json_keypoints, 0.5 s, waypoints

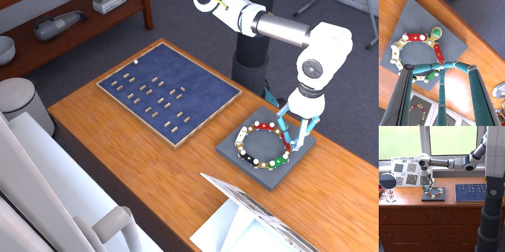R 597 -259 64, 1 0 -100, 88 47 0, 8, tips 0 -10 198, 9 5 199, -9 6 199. Base. Camera 998 -736 837, -58 24 -78, 42 91 -3
{"arm": {"points": [596.5, -258.8, 183.7, 584.7, -265.4, 63.7, 609.5, -252.2, 63.8], "thumb": [0.0, -10.4, 198.2], "index": [9.4, 5.2, 198.9], "middle": [-8.5, 5.5, 198.8]}, "base": [0.0, 0.0, 0.000]}

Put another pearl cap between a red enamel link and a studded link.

{"arm": {"points": [594.4, -259.4, 183.4, 586.4, -264.0, 63.3, 604.0, -254.7, 63.4], "thumb": [0.0, -0.5, 194.6], "index": [-4.7, -3.5, 192.9], "middle": [4.5, -3.5, 192.8]}, "base": [0.0, -0.1, 0.000]}
